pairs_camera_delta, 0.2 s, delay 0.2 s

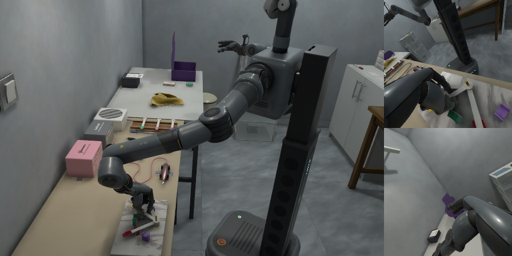R 165 -469 1846, -97 12 21, 11 -54 83, 96, tips 17 -13 122, 29 106 123, 6 107 125, -18 107 121. L -169 291 1095, 1 94 34, -59 29 -76, 0, tips 28 -34 124, 25 -64 124, 6 -36 73, -12 -33 68. Camera 818, 5 -88 -46

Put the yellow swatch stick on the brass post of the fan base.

R: position x=+0 y=+0 z=+0 | L: position x=+0 y=+0 z=+0 grip=+5 thumb thumb_x=-4 thumb_y=+6 thumb_z=+0 index index_x=+0 index_y=+1 index_z=+0 middle middle_x=+0 middle_y=+0 middle_z=+1 ring ring_x=+0 ring_y=+0 ring_z=+1
